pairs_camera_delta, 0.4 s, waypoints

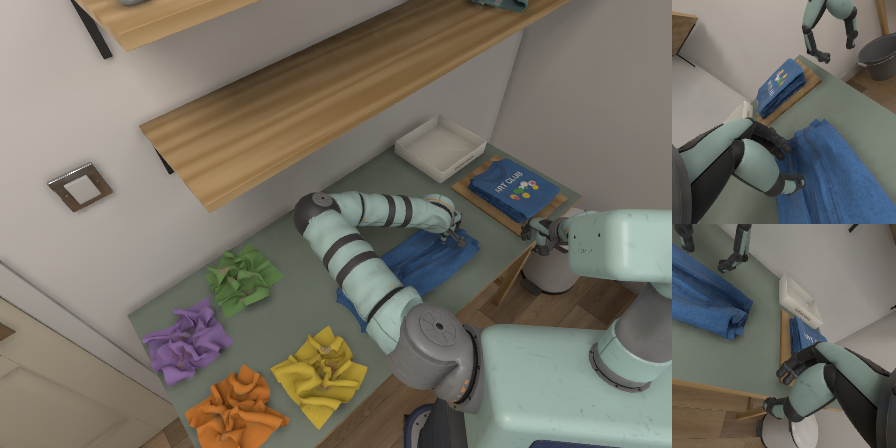R 513 51 1013, 6 62 78, -18 -77 62, 29, tips 13 19 104, 18 60 105, 3 60 105. L 302 30 1035, 6 62 78, -62 64 -46, 30, tips 13 -18 105, 18 -61 105, 3 -61 105. Base. Camera 1720, -7 -62 -78

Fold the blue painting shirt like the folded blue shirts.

R: position x=-103 y=-8 z=+38 rotation rx=+1.0 ry=-16.2 rz=-18.7 grip=+1 thumb thumb_x=+0 thumb_y=+0 thumb_z=+0 index index_x=+0 index_y=+0 index_z=+0 middle middle_x=+0 middle_y=+0 middle_z=+0 | L: position x=+28 y=-67 z=+82 rotation rx=+0.6 ry=+15.6 rz=+22.4 grip=-1 thumb thumb_x=+0 thumb_y=+1 thumb_z=+0 index index_x=+0 index_y=+0 index_z=+0 middle middle_x=+0 middle_y=+0 middle_z=+0 | base forward=+0 left=+0 turn_left=+0.0
